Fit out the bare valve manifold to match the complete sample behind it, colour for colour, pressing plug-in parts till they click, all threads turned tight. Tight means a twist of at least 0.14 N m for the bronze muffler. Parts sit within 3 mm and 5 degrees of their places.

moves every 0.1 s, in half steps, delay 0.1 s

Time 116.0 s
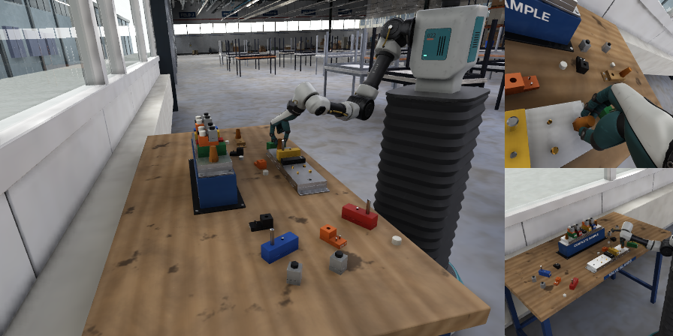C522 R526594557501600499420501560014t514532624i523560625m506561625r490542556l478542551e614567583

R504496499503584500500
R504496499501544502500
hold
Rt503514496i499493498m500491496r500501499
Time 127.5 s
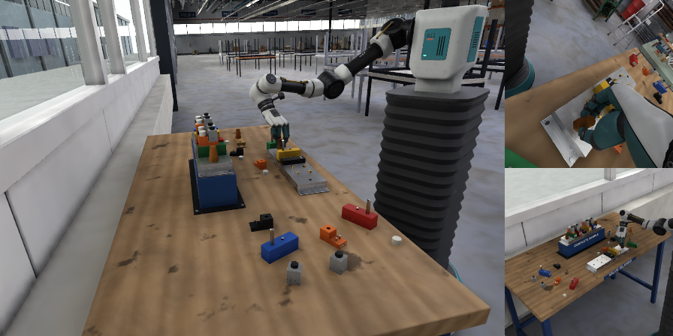C522 R526595557500600500559500420014t515531624i524560626m506561625r490540564l479539558e585544595

R503496500501514502500t502522492r500500497l501500497
R503496500501548502500m500490496
R504496502500580500500r500500497l500500498
R504496502500600500500r500501497l500500498
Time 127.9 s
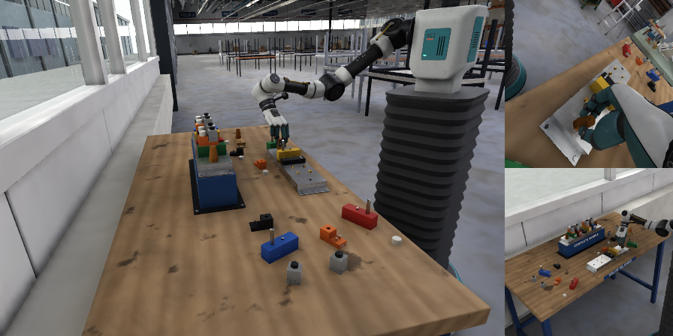C522 R526595557500600501542501409013t514532624i525560626m506561625r490540561l479539555e587547599

R503498500500606500500
R503498500500608500500t504522492r500501498l500501498
R503496500500608500500
R503496500500608500500
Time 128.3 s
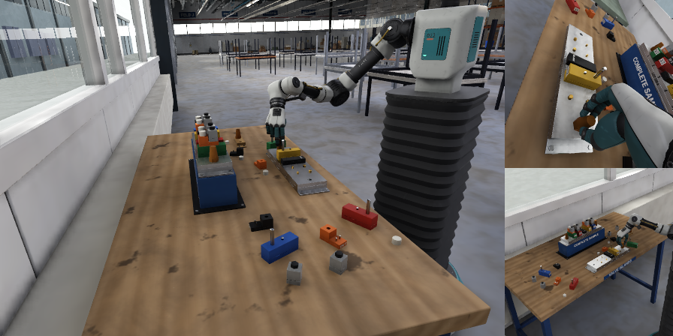C522 R526595557501600500472500404013t513532624i525560625m506561625r490541558l479540552e598556617

R503496500500606500500t505521492r500501499l500501499
R502496499501608502500
R503496500503610500500
R503496500503610500500r499501499l500501499
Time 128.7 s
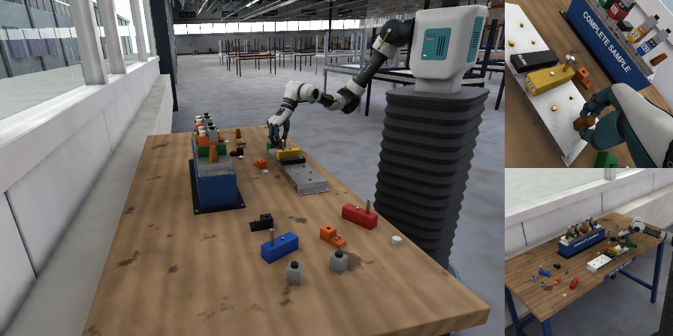C522 R526595557501600499415500447013t514532624i525560625m506561625r490541557l478541551e610565615

R502496499502608499500
R503496500502608499500
R503496500502608499500
R503496500503608500500
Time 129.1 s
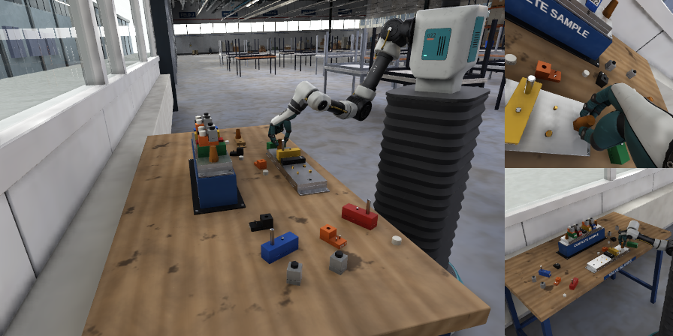C522 R526595557501600498402501518013t515532624i525560626m506561625r490542556l478542551e616570595

R503496500502608499500
R503496500502608499500
R503496500502596499500
R503494500502560499500
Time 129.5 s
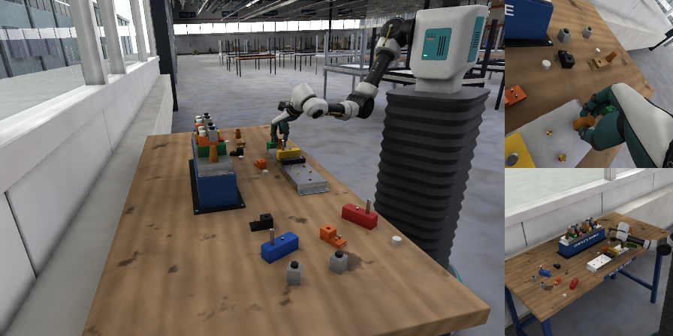C522 R526595557500600499439501579013t515532624i525560625m506561625r490542556l478542551e612564578

R503494500500526500500t505522492i496487495r500501500
hold
hold
Rt504522493i498488496m500491496
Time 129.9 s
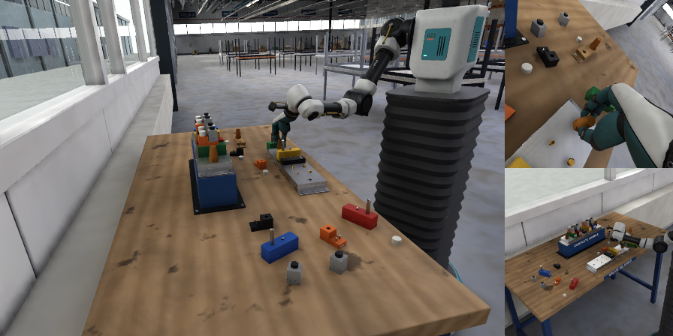C522 R526595557500600499455501589014t515531624i524560625m506560625r490543556l478542551e608560572

Rt501511497i499494498m500496498
R503494500500500500500t499500500i500501500m500501500
Rt500498500i500502500m500503500
R503496500500494500500t500496500i500504500m500505500
R503498500500456500500t500489499i500513499m500512500r500498502l500499502
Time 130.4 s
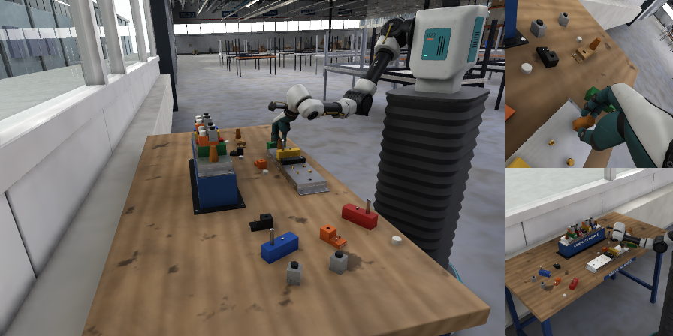C522 R526594557500600499455501589018t515529625i524562626m506562625r490543556l478542551e608560572

R503498500500414500500t500489499m500511500r500497504l500499503
R504498502500390500500t500493500i500509500r500498506l501498506
R504494502501384502500i500503500l500500504
R503496500498384501500r500500503l500500502
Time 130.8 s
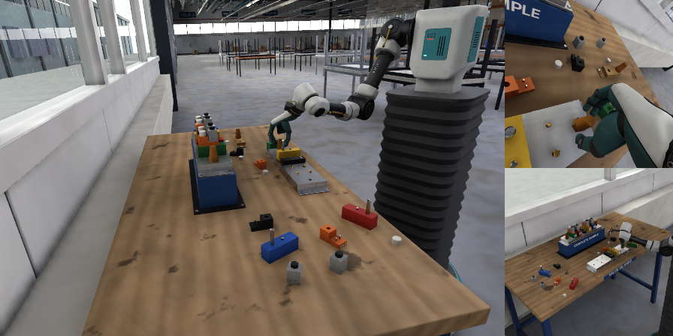C522 R526595557501600500414501551040t515519624i524574625m506574625r490540561l478540555e614566581

R502496499498382501500t500501500r500500502l500500502
R502496499498382501500r500500502
R503496498498382501500r500500502
R503496498497382500500r500500502l501500501
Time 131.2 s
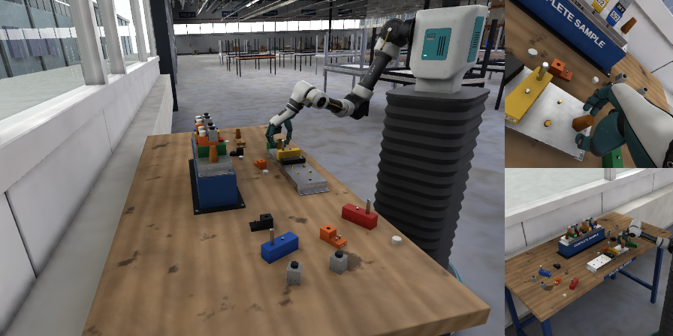C522 R526595557500600501403501474040t515519624i524575625m506574625r490540564l478540558e615570602

R503496498499384498500r500500502l501500501
R502496499499388498500
R502496499497392500500l500499501
R502496499496394498500
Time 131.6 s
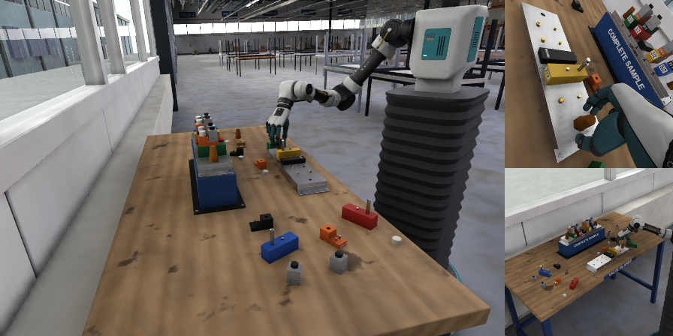C522 R526595557500600502450502413040t515519624i524575625m506574625r490540566l479540559e605562618

R502494499499394498500
R502494499499394498500
R502494499499394498500
R503498498499412498500
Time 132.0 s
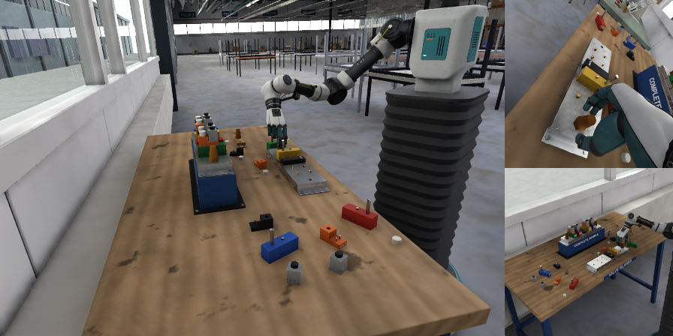C522 R526595557499600501511501401040t515519624i524575625m506574625r490540566l478539559e593553611

R505504496499450498500
R506514498
R504516502
R504512502
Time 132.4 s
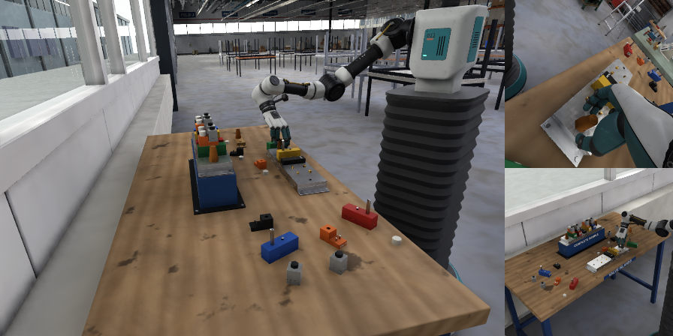C522 R526597557500600500549500413040t515519624i524575625m506574625r490540566l478539559e587547599

hold
hold
hold
hold
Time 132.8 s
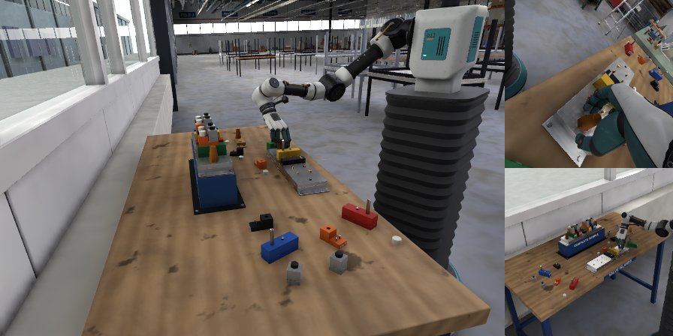C522 R526599557500600500549500413040t515519624i524575625m506574625r490540566l478539559e587547598

hold
hold
R504498502
R504498505
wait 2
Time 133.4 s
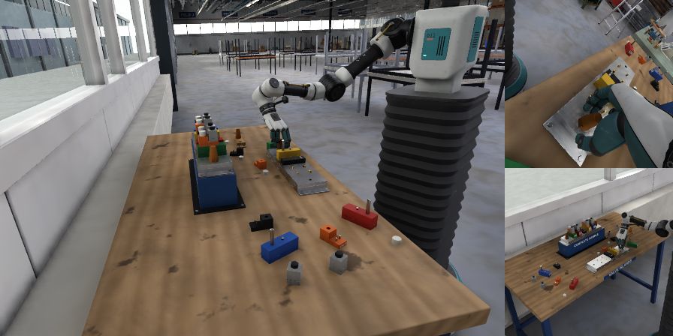C522 R526599557500600500549500413040t515519624i524575625m506574625r490540566l478539559e587547599

hold
Rt500505500i500496500m501496500
hold
Ri500496500m500496500
Rt500504500i500496500m500496500
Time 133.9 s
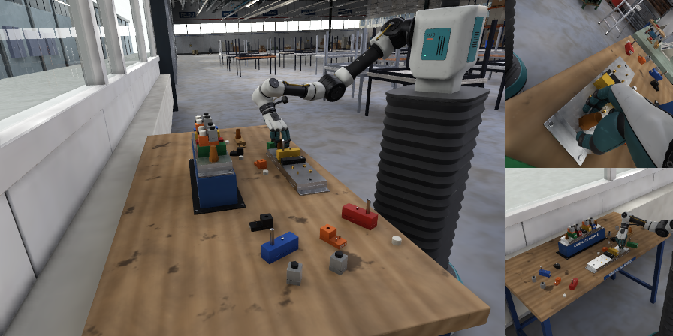C522 R526599557500600500549500413033t515523624i524571625m507571625r490540566l478539559e587547599

Ri500496500m500496500
Rt500503500i500496500m500496500
Rt500504500i500496500m500501500
Ri500496500
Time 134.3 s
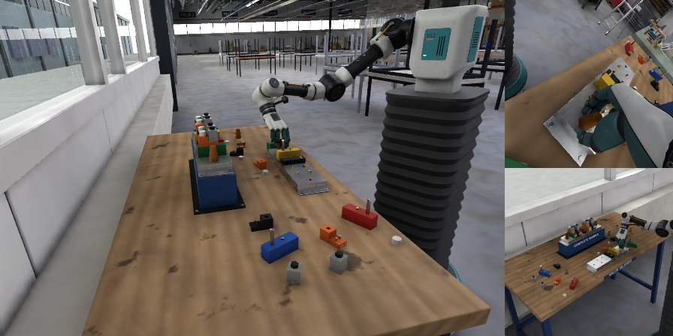C522 R526599557500600500549500413025t515527624i524567625m506567625r490540566l478539559e587547599

Rt500504500i500496500
Rt500504500i499501500
hold
Rt500501500i499498500m500499500
Rt501512496i499490498m500494498r500500498l501500499
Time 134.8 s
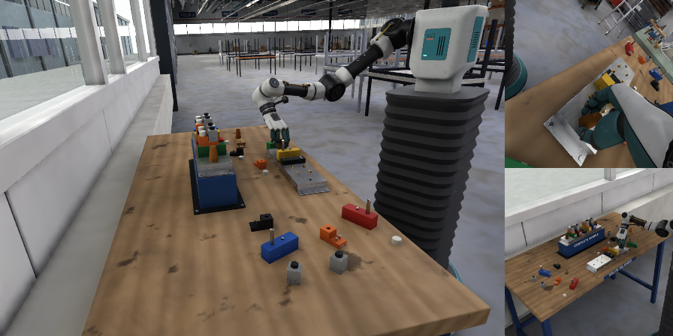C522 R526599557500600500549500413021t515531624i524566625m506569625r490540566l478539559e587547599

Rt501517494i499487497m499491497r500500497l501501497
R502496499500510500500t502520493i498487496m499490497
R502496499501544502500t502523491i498487495m499489496r500500497l501500497
R500494500501580502500t503528488i497485494m500487495r500500497l500500498
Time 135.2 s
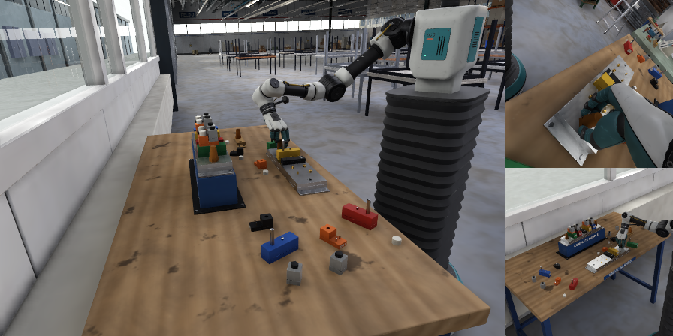C522 R526599557501600501544500410016t516533624i524563625m506566624r490540563l479540557e587548599

R501494502500598503500t502531485i497483493m500486494l500500498
R501494502498604501500t503534483i497481493m500484493r500500497l500500498
R500494500498604501500t503535482i497480492m499483493l500501498
R500494500501604502500r500501497l500501498
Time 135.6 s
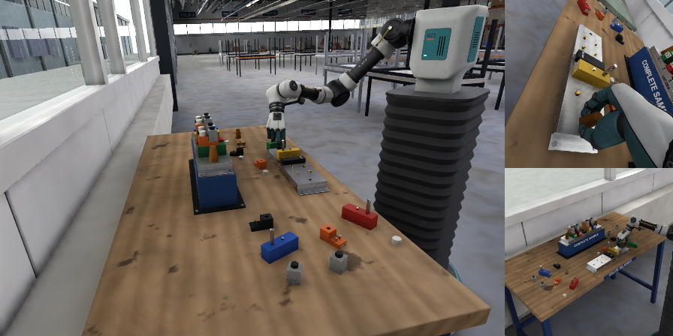C522 R527599557501600501481501402015t517534623i525562625m507567624r490540560l479540554e598556615

R498494501501606502500m499483492l500501498
R498494501501610502500
R497494502502614503500t502534482r500501498l500501499
R497494502502616503500
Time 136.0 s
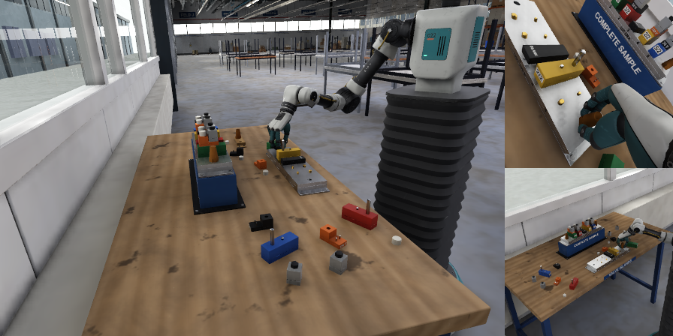C522 R527599557502600500421501439014t517535623i525562625m506566624r490541558l478541552e610565616

R496494505504622502500
R498494507503622500500m499484493r500502499
R498494507504622502500
R499494508506622501500
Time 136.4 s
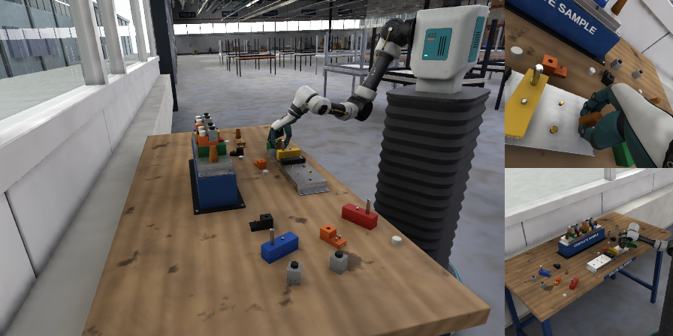C522 R527599556501600498401502515015t516534624i525561625m506566624r490542556l478542551e617571596

R500494510504622499500i496484493
R502492513504624499500
R505492516504614499500t510536481i496487494m499481492
R507490517506574501500t515536482i496489496m499480492
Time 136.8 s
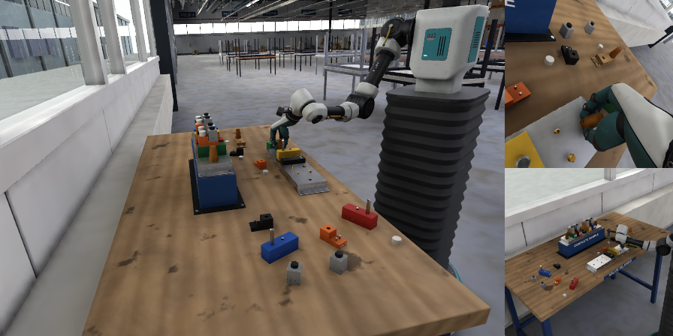C522 R526599555500600498442502582012t505535622i525556623m506568624r490543556l478542551e612564577

R510490517504534499500t515534483i496489495m499481492
hold
hold
R509492513t513525491i497494497m499487495
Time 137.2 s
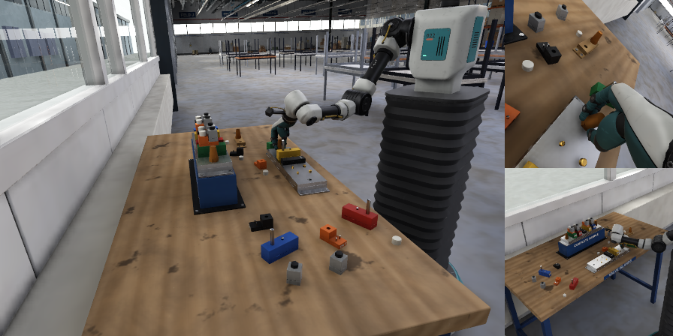C522 R525599555500600498461501592010t501536621i525553623m507568624r490543556l478542551e607559571

R508492507502502499500t504507498i499498499m499496499
R505494504500500500500t500499500i500502500m500501500
R504490502t500497500i500504500m500503500
R504474502500500500500t502494500i501508500m500505500
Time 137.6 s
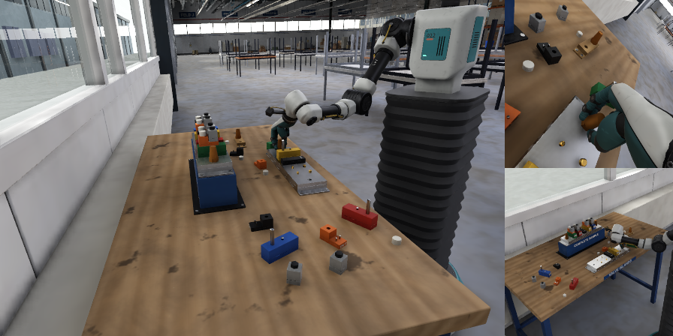C522 R525599555499600498460501592013t499534621i525554623m507569624r490543556l478542551e607558571

R504454505502500499500t509485502i501518502m500511500r500499502l500500503
R497430512502496499500t512487503i499521502m499509501r500498506l501498505
R485420521500490500500t510492503i498512502m499502501r500498504l500499503
R463432547500480500500t507499501i498503500m499495500r500499506l501498505
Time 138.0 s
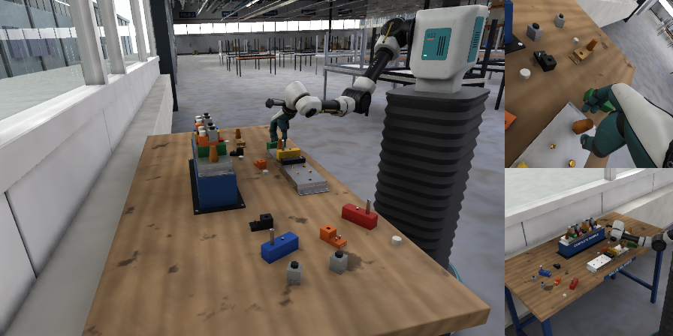C522 R524590557500600499459501591041t509520623i525573625m507580625r490541560l478540555e606557571

R447454574502470499500i499498500m500494500r500499505
R433470591502464499500m500496500
R433478594500462500500t501500500
R433484594500460500500r500500501l500500501
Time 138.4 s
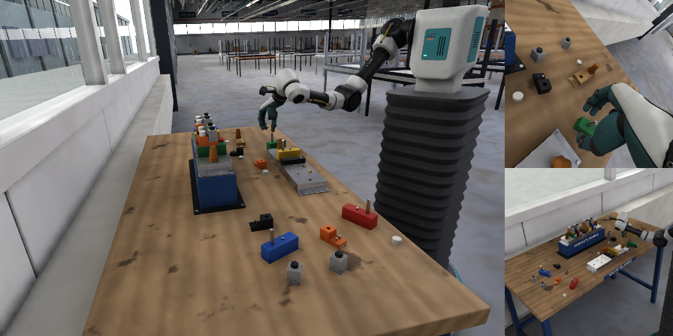C522 R513582571501600499441501581038t514521624i524573625m506574625r490540565l479539559e599556582

R434488593501460502500
R434492593501460502500
R434496593500460503500
R433502594500460503500
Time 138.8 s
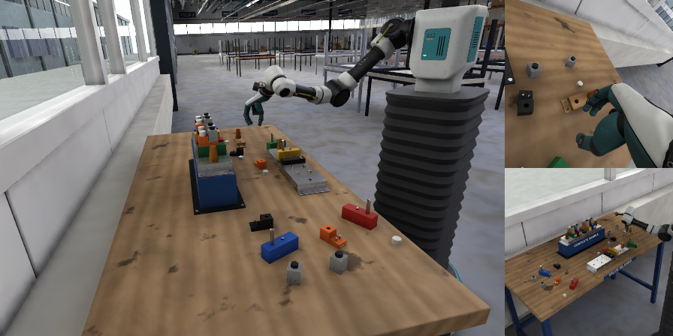C522 R499580589501600500421501561038t515520624i524573625m506573625r491540566l479539560e593554599

R434506593500462503500
R438512588500464500500
R445516578500468500500
R462522553500478503500
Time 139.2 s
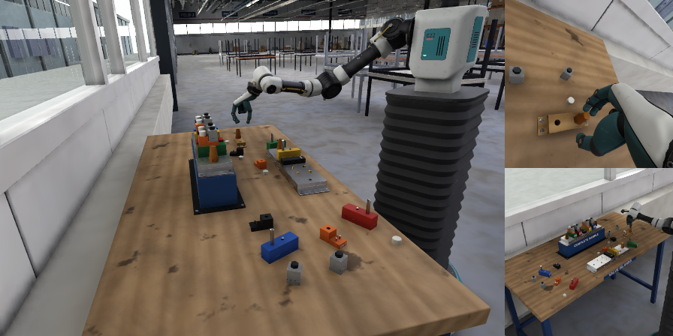C522 R486583608502600500408501539038t515520624i524573625m506573625r490540566l479539560e588546614

R480524530500488503500
R494518512
R500504503501498502500
R504498499
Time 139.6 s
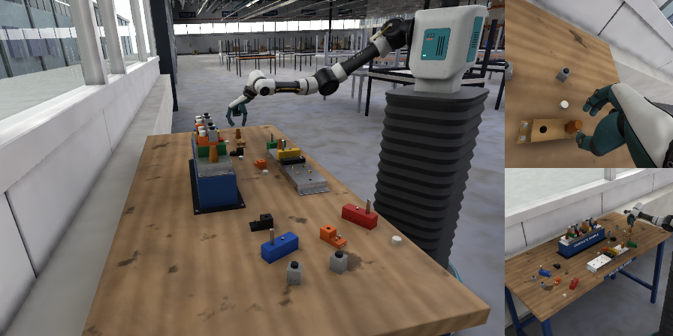C522 R481587614501600500405501531038t515520624i524573625m506573625r490540566l479539560e585543615

hold
hold
R503508498498500501500t501503500m500498499
R505522496t501510499i499496500m500495499r500500498l500500498
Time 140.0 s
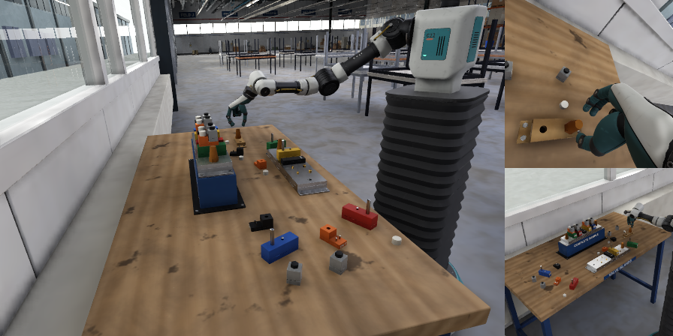C522 R481587614500600500405500531038t515520624i524573625m506573625r490540566l479539560e586543615

R506536498t501504499i500499500m500498499r499500500l500500499
R504540499t501511498i499494499m500494499r500500498l500501498
R504532499t499495501i500501501m500502501r500500501l500500501
R504522499
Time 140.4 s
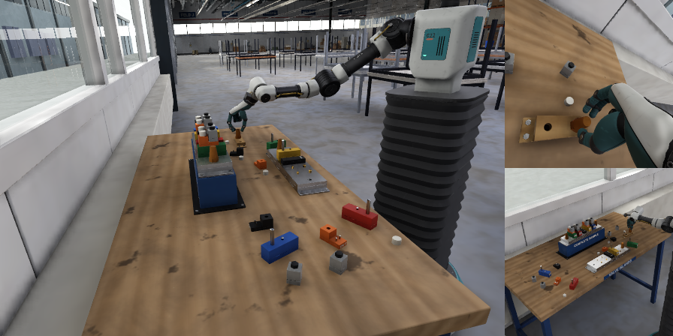C522 R481594613500600500405500531027t516528623i523570625m506569624r490540565l478539558e586544613

Rr500500502
R504502499
hold
hold
hold
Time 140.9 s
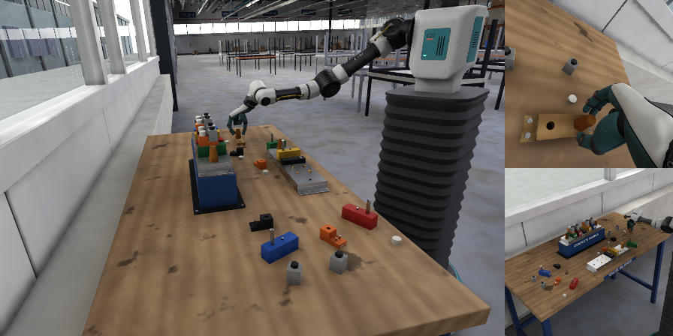C522 R481597613500600500405500531034t514522624i523571626m506572625r490540566l478539559e586545612

hold
Rt501506500i500493500m500495500
hold
Ri500493499m500495500
Rt500504500i500493499m500495500
Rt500504500i500494500m500495500
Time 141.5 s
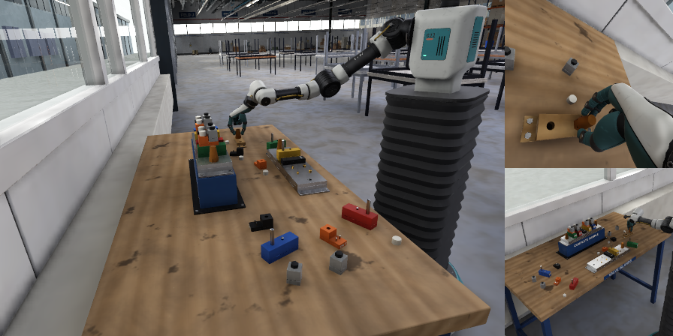C522 R481597613500600500405500531022t515528624i523564626m506566625r490540566l478539559e586545612

Rt500504500i500495500m500495500
Rt500499500i500501500m500495500
Rt500504499i500496499m500498499
Rt501513496i499492497m500495497r500500498l501500498
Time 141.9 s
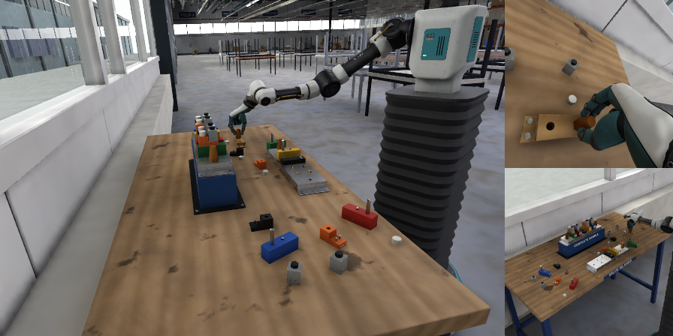C522 R481597613500600500405500531018t515529625i524562626m506562626r490540566l478539559e586545612

Rt501517495i499490497m500494497r500500497
R504492499i498492497l501501497
R504476499r500500497
R506456498m499493497r500500497l501500498
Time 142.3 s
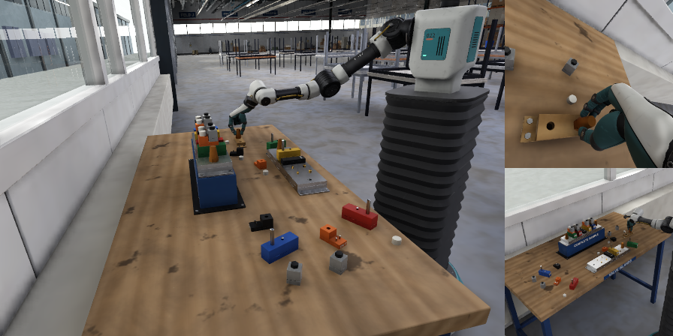C522 R481597613500600500405500531015t515531624i524560625m507562625r490540563l479540557e586545612

R515442484500486500500r500500497l500500498
R527444465500468500500
R538456447500450500500t502516495i499491497r500500497l500500498
R544472438500442500500t502518494i499490497m500492497l500501498
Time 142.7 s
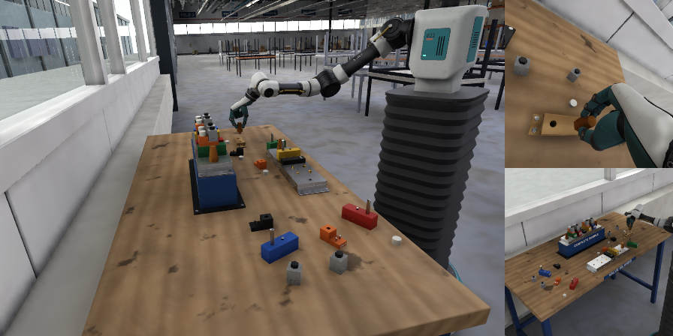C522 R484588609500600500402500518015t515531624i524560625m506562625r490540560l479540554e588545618

R544484438500442500500t503520493i498489496m500491496r500501497l500501498
R540492443497448500500t503521493m500490496l500501498
R530498456497460500500
R520502470497474500500r499501499l500501499
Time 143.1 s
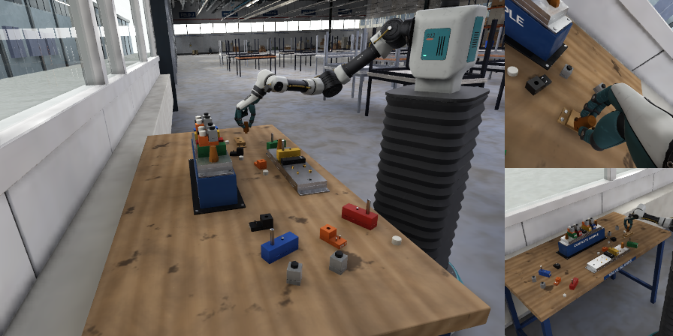C522 R492585597500600500402500481014t515532624i524560625m506562625r491541557l479541552e592547627

R511502484500486500500
hold
Rr500502499
hold
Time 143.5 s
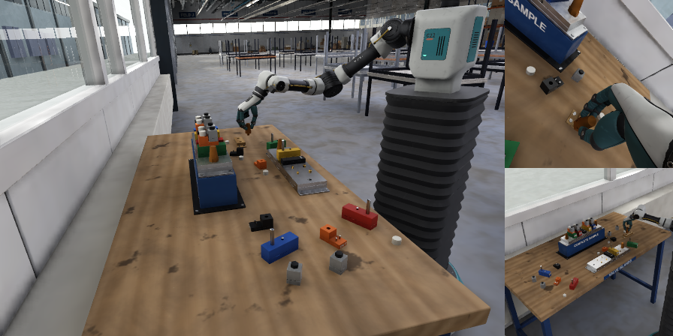C522 R494586594500600500404500472014t515532624i524560625m506562625r490542556l478542551e593547628

hold
B502503500
B506511500
R503496498500500500500 B512522500
B519533500
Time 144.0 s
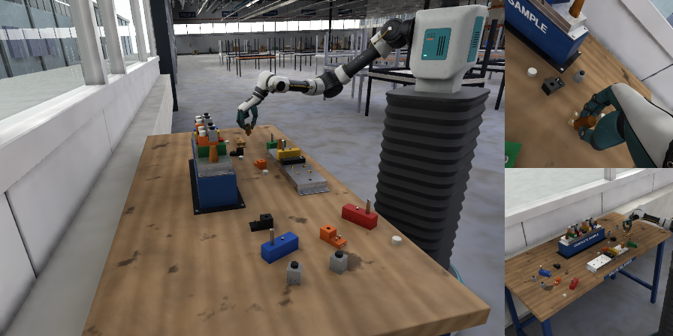C522 R494587593500600499404500472014t515532624i524560625m506562625r490543556l478542551e593547626

B524543501
B529551501
B530554501
B531555500
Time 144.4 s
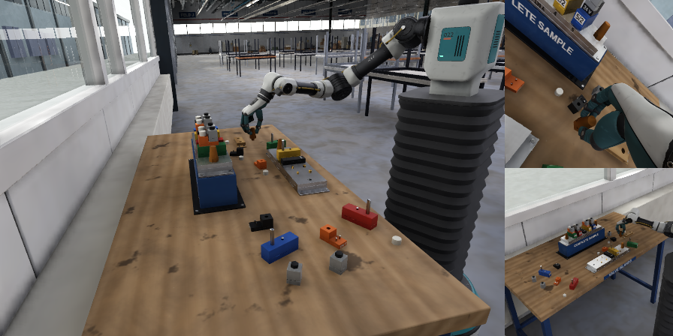C522 R499586569500600500404500472014t515532624i524560625m506562625r490543556l478542551e598548606

B531555500
R501496504 B528550501
B524542501
B519533500
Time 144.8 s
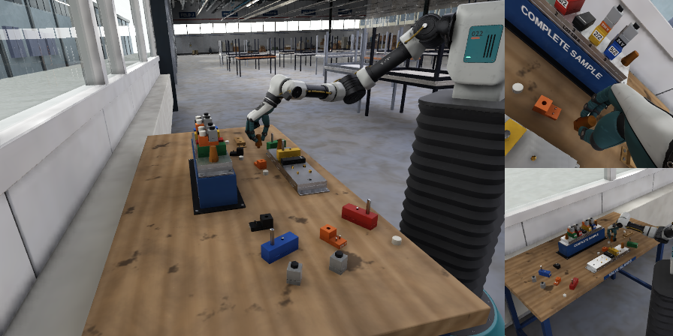C522 R504586544500600500404500472014t515532624i524560625m506562625r490543556l478542551e603547581

B512522500
B506511500
hold
hold
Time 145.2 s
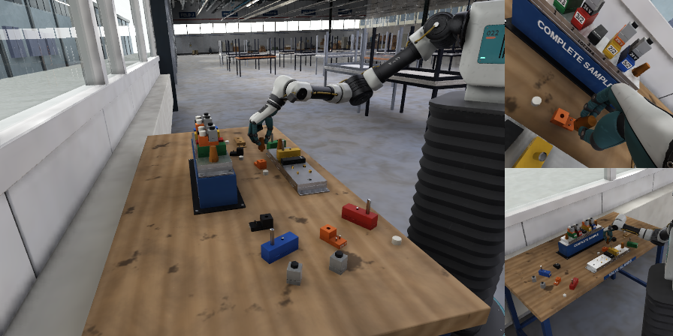C522 R507586535500600500404500472014t515532624i524560625m506562625r490543556l478542551e606547570

hold
hold
hold
hold
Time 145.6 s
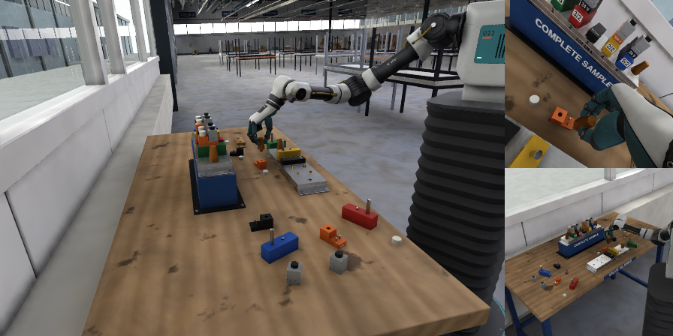C522 R506586536500600499404500472014t515532624i524560625m506562625r490543556l478542551e606547569

hold
hold
hold
hold
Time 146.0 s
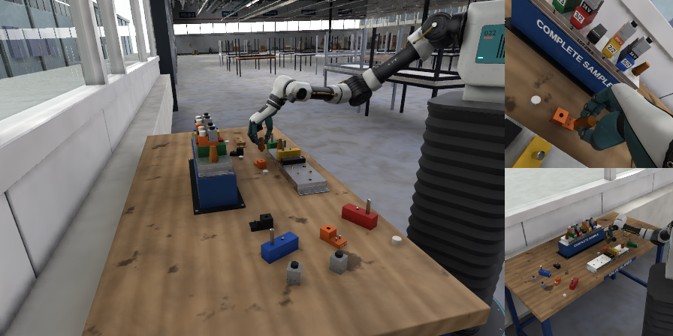C522 R506586536500600500404500472014t515532624i524560625m506562625r490543556l478542551e606547569

R511494487500490500500
R518492474500478500500
R529492459500462500500
R536490448500452500500
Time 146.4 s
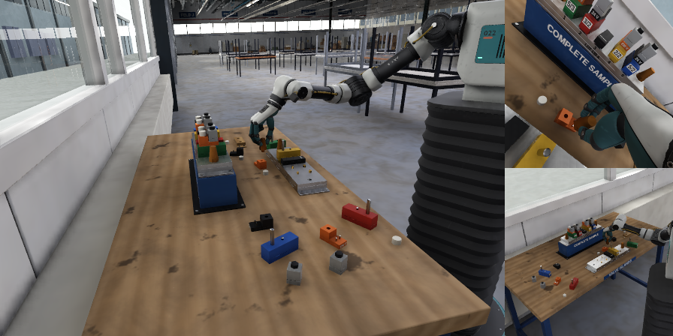C522 R508586533500600500407500463014t515532624i524560625m506562625r490543556l478542551e606547570

R542490439500444500500
R545490432500438500500
R545492430500436500500
R545492430500436500500
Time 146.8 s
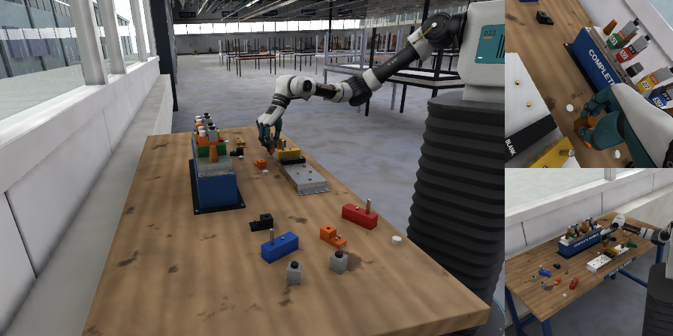C522 R516585521500600500429500430014t515532624i524560625m506562625r490543556l478542551e606547570

R546492431499438498500
R546492431499438498500
R546494431499438498500
R546494431500436500500
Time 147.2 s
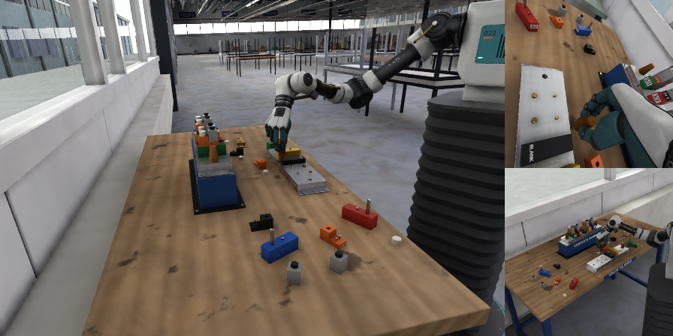C522 R525585507500600500464500407014t515532624i524560625m506562625r490543556l478542551e604548562

R545494432500436500500
R545496432500438500500
R546500431500438500500
R547502433500438500500t504520493m499489495
